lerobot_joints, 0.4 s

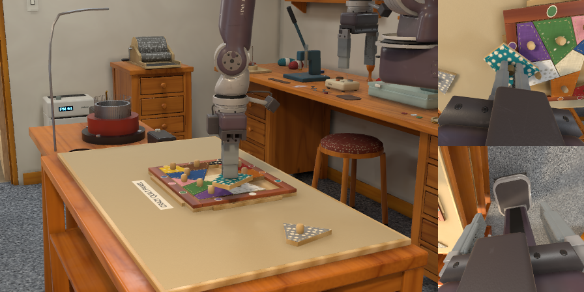R joints -29 18 18 116 0 29 29, 349 -27 1103, 0 0 -100, 0 -100 0, 94. L joints 52 48 20 105 -1 6 7, 274 464 928, 0 1 -100, 85 -52 0, 13. Torso joints 864. Base. Camera -590 1209 1281, 74 -62 -26, -64 -77 0
{"right_j1.pos": -29.2, "right_j2.pos": 17.8, "right_j3.pos": 17.8, "right_j4.pos": 115.6, "right_j5.pos": -0.1, "right_j6.pos": 28.8, "right_j7.pos": 29.2, "right_grip.pos": 100, "left_j1.pos": 52.1, "left_j2.pos": 48.4, "left_j3.pos": 20.3, "left_j4.pos": 104.8, "left_j5.pos": -0.7, "left_j6.pos": 5.9, "left_j7.pos": 7.1, "left_grip.pos": 13, "t1.pos": 864.1, "forward.pos": 0.0, "left.pos": 0.0, "turn_left.pos": 0.0}

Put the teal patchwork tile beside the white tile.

{"right_j1.pos": -29.2, "right_j2.pos": 17.1, "right_j3.pos": 19.4, "right_j4.pos": 114.7, "right_j5.pos": 0.0, "right_j6.pos": 28.9, "right_j7.pos": 29.2, "right_grip.pos": 100, "left_j1.pos": 42.8, "left_j2.pos": 47.3, "left_j3.pos": 20.4, "left_j4.pos": 113.3, "left_j5.pos": 6.2, "left_j6.pos": -1.3, "left_j7.pos": 42.2, "left_grip.pos": 0, "t1.pos": 865.1, "forward.pos": 0.0, "left.pos": 0.0, "turn_left.pos": 0.0}
